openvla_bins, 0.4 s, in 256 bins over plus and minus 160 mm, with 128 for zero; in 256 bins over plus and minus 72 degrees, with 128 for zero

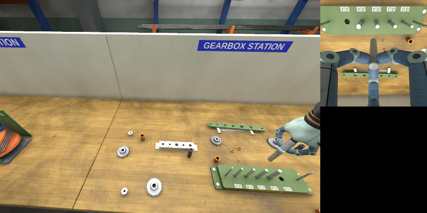R 449 159 460, -1 75 66, -84 -37 40, 12, tips 0 -14 132, 12 6 132, -12 7 132. Base. Camera 646, 0 -75 -66

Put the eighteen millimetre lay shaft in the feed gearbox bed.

186 163 129 128 128 128 0 128 128 128 128 128 128 128 128 128 128 128 128
